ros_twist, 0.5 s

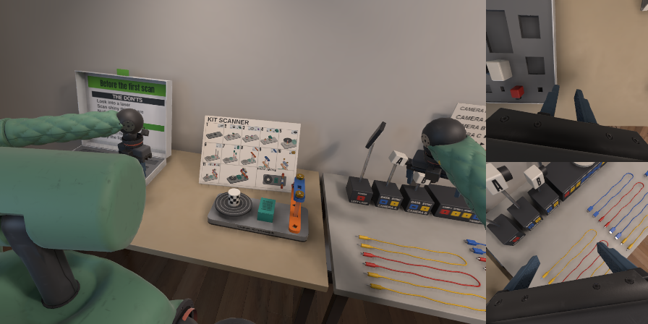R 653 -711 255, 32 -35 -88, -53 -84 14, 110. L 632 263 122, 1 0 -100, -20 -98 0, 30. Base. Camera -105 -267 679, 85 16 -50, 21 -98 6

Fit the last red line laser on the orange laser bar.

right_twist: {linear: {x: 0.000, y: 0.000, z: 0.000}, angular: {x: 0.00, y: 0.00, z: 0.00}}
right_gripper: {position: 0.110}
left_twist: {linear: {x: -0.063, y: 0.211, z: -0.033}, angular: {x: 0.00, y: -0.01, z: 0.31}}
left_gripper: {position: 0.030}
cmd_vel: {linear: {x: 0.000, y: 0.000}, angular: {z: 0.000}}
